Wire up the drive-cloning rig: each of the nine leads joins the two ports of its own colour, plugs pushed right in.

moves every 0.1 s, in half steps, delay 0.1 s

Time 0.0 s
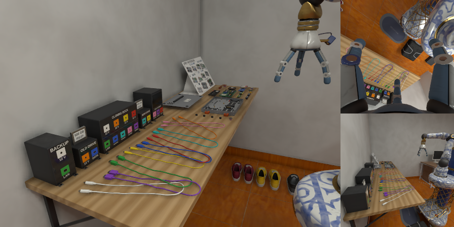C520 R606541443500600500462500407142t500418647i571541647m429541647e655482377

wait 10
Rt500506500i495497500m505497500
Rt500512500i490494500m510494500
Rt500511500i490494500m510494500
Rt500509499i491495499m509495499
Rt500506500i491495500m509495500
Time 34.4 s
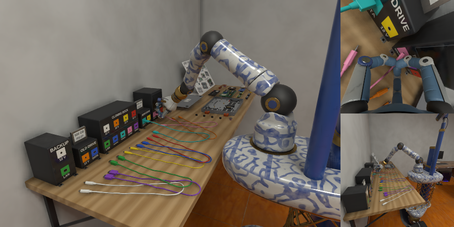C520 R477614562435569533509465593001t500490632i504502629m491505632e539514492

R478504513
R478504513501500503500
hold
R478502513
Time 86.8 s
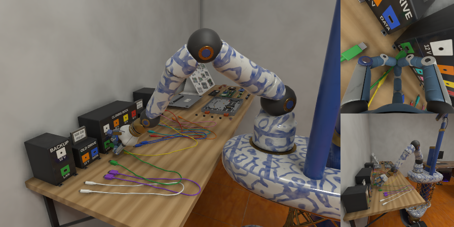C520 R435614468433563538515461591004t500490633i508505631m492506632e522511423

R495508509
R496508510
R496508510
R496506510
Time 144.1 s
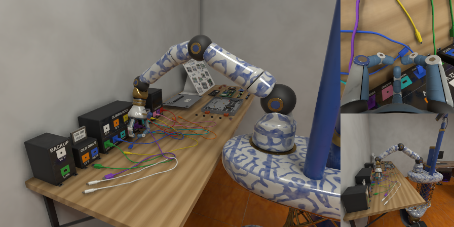C520 R452615488483594470404477483017t500483633i515508632m485508633e526516479

R486532496
R490522496498500499500
R494512499
hold
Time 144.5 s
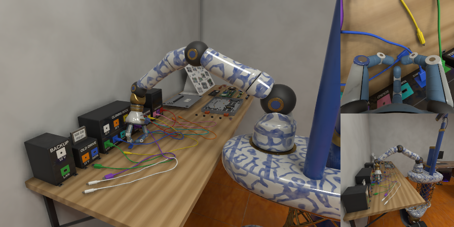C520 R449620486484594469404478483017t500483633i515508632m485508633e523522479

hold
hold
hold
R496508500499500497500
R492512498500500496500
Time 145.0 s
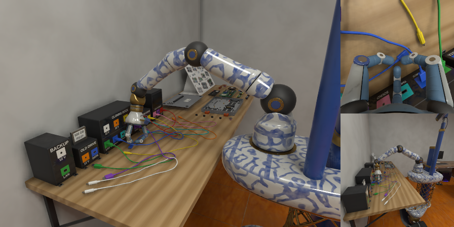C520 R449621486484594469404478483017t500483633i515508632m485508633e523522479

R493514496
R497512498
R498510499
hold
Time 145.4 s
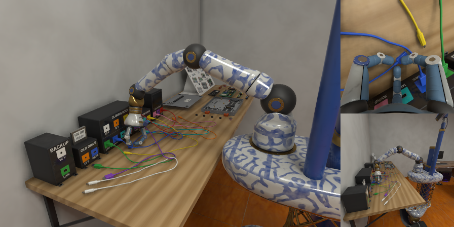C520 R449623485486594469404480483017t500483633i515508632m485508633e521524478

R499504502
Rt500502500i498499500m502499500
Rt500505500i496498500m504498500
hold
Rt500504500i496498500m504498500
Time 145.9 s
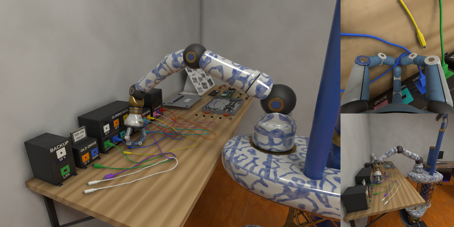C520 R449623485486594469404480483012t500487632i513508632m487507633e521524478

Rt500500499i499499500m502499499
Rt500502499i496498498m505497497
Rt500504498i495497497m507496495
R500500504
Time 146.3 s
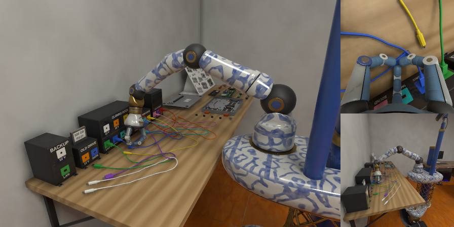C520 R449623485486594469404480483008t500489632i510506631m489507633e521524478

R501494505t500503498i498498499m505496496
R504490512t500502499m503497498
R510486518i500500501m502497499
R514478523
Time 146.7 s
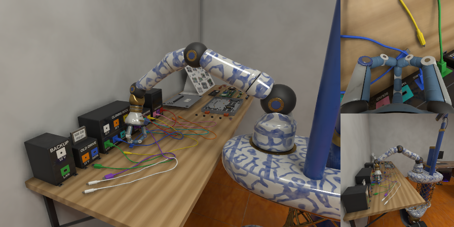C520 R450621486486594469404480483003t500490632i507504629m492506632e522523479

R515472525m502497498
R513468522
R507468516
R502480508499500497500
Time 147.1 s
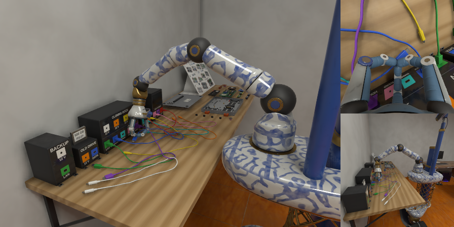C520 R453614491486594469404480483003t500490632i507504630m492506632e526519480

hold
Rm501498499
hold
Ri501501501
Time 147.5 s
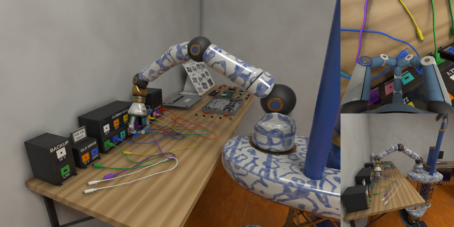C520 R453612491487594469403481483003t500490632i507504630m492506632e526518480

hold
hold
R497498498498510503500
R495494492495520504500
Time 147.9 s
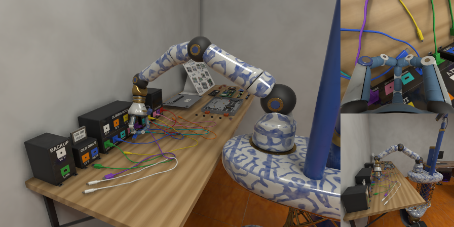C520 R453612491486594469403480484003t500490632i507504630m492506632e526518480

R494488487492526505500
R492488486491532504500
R493486484490534505500
R493486484490532505500
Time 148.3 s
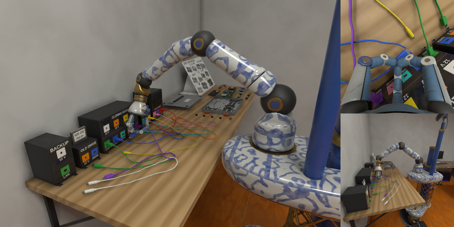C520 R452609487476592468403477506003t500490632i507504630m492506632e529513479

R492486483487532506500
R491488480485532505500
R490486475485530505500
R486486466486530508500
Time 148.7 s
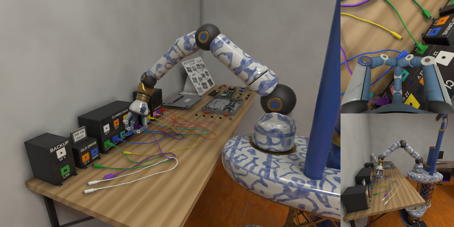C520 R450605483464587467409475532003t500490632i507504630m492506632e533507477

R478488451489528507500
R471488433490524505500
R466490421491520506500
R465490415493518507500
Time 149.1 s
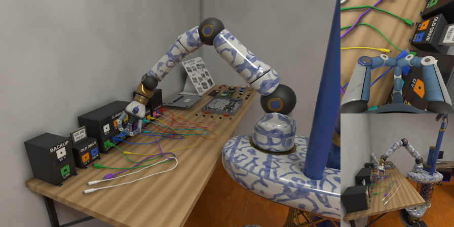C520 R444601470453582468419474552003t500490632i507504630m492506632e535502473

R465492415494518506500
R463492414494518506500
R466498418497522505500
R468506422498528503500
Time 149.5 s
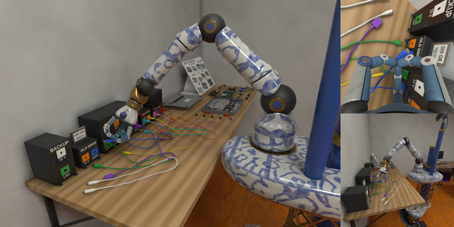C520 R437599450445579472428473564003t500490632i507504630m492506632e534499465

R472512434498532503500m502498498
R478520447499534502500i499499500
R487522468499536497500
R492522486499536497500
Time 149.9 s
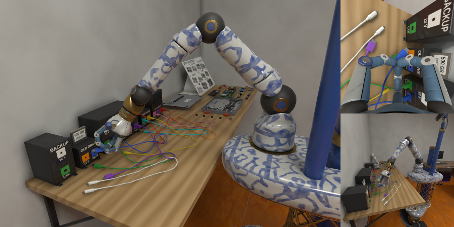C520 R431602437439578486446473580003t500490632i507504630m492507632e531499453

R499520502499536497500m501497499
R503520514500536496500
R505518519502534497500t500502499
R506518525501534498500
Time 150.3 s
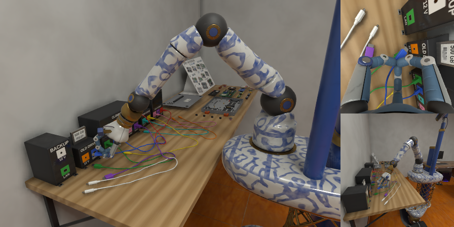C520 R431606438440580502469475592003t500490632i507504630m492507632e528500435

R508520529501536498500i500501500
R508520526503536499500i500501501
R506518525503536502500i501501501
R501520529502534504500
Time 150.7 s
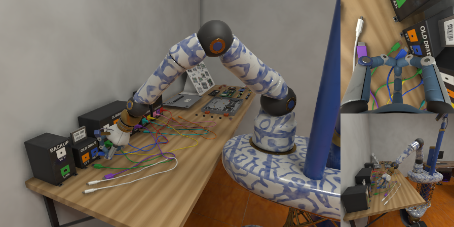C520 R433609443443580518494474596003t500490632i507504631m492507632e528506417

R488526530502528504500
R476528532502520504500t500501500
R474524524m500498500
R481518519502502501500
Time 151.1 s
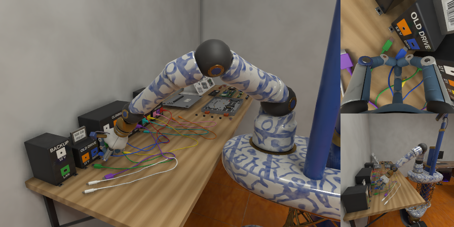C520 R429613449445578530513473595003t500490633i508504631m492506632e525517405

R491512511
hold
hold
hold
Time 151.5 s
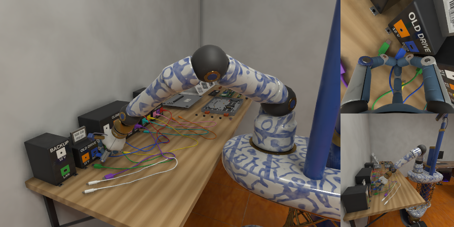C520 R427614450445578530513473595004t500490633i508504631m492506633e522521405

hold
hold
hold
R502504504i501501501
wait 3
R500496500498492499500
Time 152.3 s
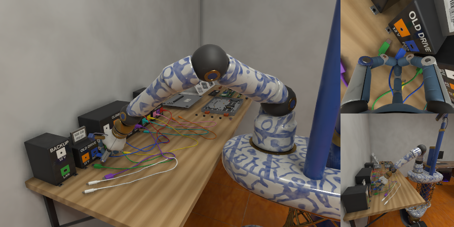C520 R427614450445578530513473595004t500490633i508505632m492506633e523520405

R502488497497480501500
R505482491496474502500
R506478483496470502500
R508476460498474503500
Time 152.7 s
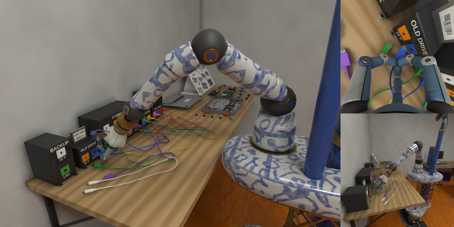C520 R428611448440577520499474597004t500490633i508505632m492506633e524511416

R512482446498482503500
R513504452497502501500
R511522474498520499500e514546366
R510520504500530500500e515562359
